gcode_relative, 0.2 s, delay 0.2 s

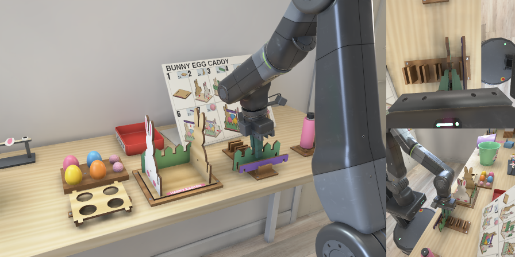R 498 -109 834, 0 -18 -98, -100 0 0, 6. Base. Camera -161 417 1269, 83 -39 -40, -43 -90 1

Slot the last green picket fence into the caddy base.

G91 G1 X-0.5 Y1.2 Z29.2 A0.0 B0.0 C0.0 S0.4
